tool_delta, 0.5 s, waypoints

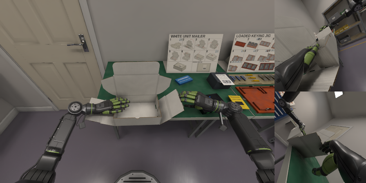R 262 500 383, -66 58 48, -66 -75 -2, 70, tips 15 4 125, 21 89 126, 4 89 125, -12 90 122, -27 92 108. L -121 573 348, 52 85 9, -80 52 -32, 27, tips 50 -106 75, 27 -141 100, 4 -153 101, -18 -145 97, -39 -123 85. Base. Head 0 47. Camera 585, 0 73 68, 100 0 0

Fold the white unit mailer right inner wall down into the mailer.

R515564528492500504507t500497500i500503500m500504500r500503500l500502499 L500507510497503497501t501501502i500498497m500499500r500500501l497509509 B500500500
